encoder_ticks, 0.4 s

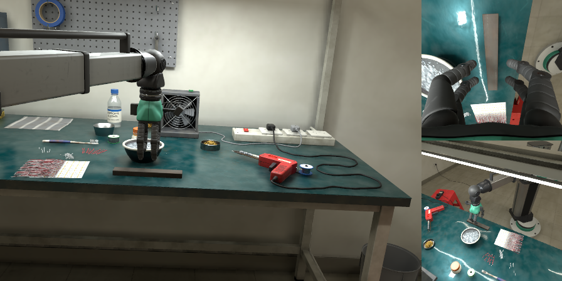R joints 68 193 193 0 -90 157, 370 -805 72, 0 0 -100, -70 71 0, 52, tips 18 -34 146, 18 34 147, -18 34 147, -18 -34 147. Torso joints 738. Camera -467 -113 411, 64 -72 -26, -74 -67 7
2826,193,193,2050,1026,3833,52,18,-34,146,18,34,147,-18,34,147,-18,-34,147,738

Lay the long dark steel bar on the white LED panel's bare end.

2826,193,193,2050,1026,3833,53,18,-34,146,18,35,147,-18,35,147,-18,-35,147,730
